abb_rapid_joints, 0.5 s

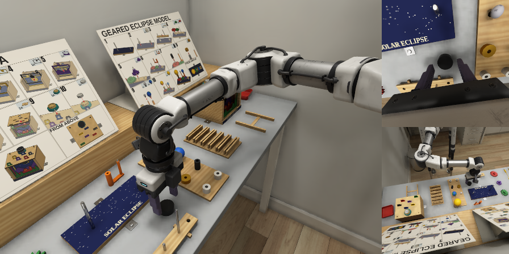R joints 20 82 -96 111 -99 87 79, 614 269 787, -1 0 -100, 21 -98 0, 56. Torso joints 606. Base. Camera 281 491 1260, 60 -58 -55, -71 -70 -4
MoveAbsJ [20.4,82.0,-95.9,110.6,-99.2,87.3,78.8], vmax, fine, tool0;
g_MoveTo 56.4;
Set_torso [606.5];
Set_base [0.0,0.0,0.0];

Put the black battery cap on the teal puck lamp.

MoveAbsJ [20.4,80.9,-97.5,109.8,-100.7,86.0,78.5], vmax, fine, tool0;
Set_base [-0.2,0.0,0.0];
